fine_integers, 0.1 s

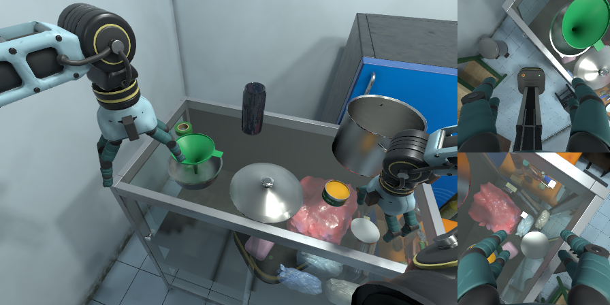R 231 -489 67, -5 -24 -97, -98 22 0, 82, tips 19 -49 131, 19 49 131, -19 49 131, -19 -48 131. L 472 -35 242, 0 0 -100, 0 -100 0, 112, tips 19 66 131, 19 -66 131, -19 -66 131, -19 66 131. Camera 125 -38 575, 63 -32 -71, -45 -89 0
23083,-48937,6747,18317,-22972,2366,8174,1857,-4900,13132,1857,4893,13110,-1857,4876,13095,-1857,-4849,13128,47227,-3464,24190,-31402,-6,31,11170,1857,6611,13103,1857,-6614,13101,-1857,-6614,13101,-1857,6615,13100

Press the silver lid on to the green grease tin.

22704,-48633,5495,18297,-23052,2259,8221,1857,-4919,13130,1857,4951,13088,-1857,4868,13102,-1857,-4891,13123,47290,-3516,24147,-31408,-2,20,11170,1857,6611,13103,1857,-6614,13101,-1857,-6614,13101,-1857,6615,13100
